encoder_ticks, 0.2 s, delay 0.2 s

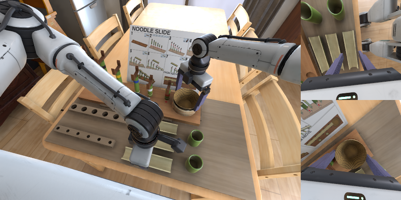R joints 90 6 -110 58 102 -73 95, 561 -50 797, 0 0 -100, -72 -70 0, 122. L joints 94 21 -115 128 78 -69 18, 274 64 784, 0 0 -100, -100 1 0, 62. Torso joints 318. Base. Head 14 52. Camera 143 18 1280, 60 15 -79, 24 -97 0
3078,2121,793,2707,3203,1214,3133,122,3115,2282,737,3506,2933,1260,2255,62,318,0,0,2048,2208,2639

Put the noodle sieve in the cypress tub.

3076,2124,792,2712,3200,1218,3136,128,3115,2282,737,3506,2933,1260,2255,62,318,0,0,2048,2209,2638
